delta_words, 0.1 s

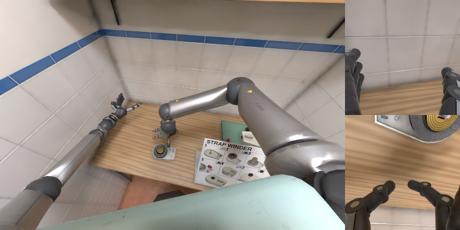R -24 668 388, -1 94 35, -100 2 -9, 20, tips 0 -21 144, 23 98 133, 0 16 144, -23 97 134. L -296 562 589, 42 -3 91, 91 6 -42, 126, tips 0 76 145, 23 -74 147, 0 -74 147, -23 -74 147. Camera 766, 0 77 63, 100 0 0

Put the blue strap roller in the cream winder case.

R right 28 up 6 away 42 tipnear 1 cw 7 close 2t500501500i500503498m500501501r500505496 L right 0t500500500i500500500m500500500r500500500
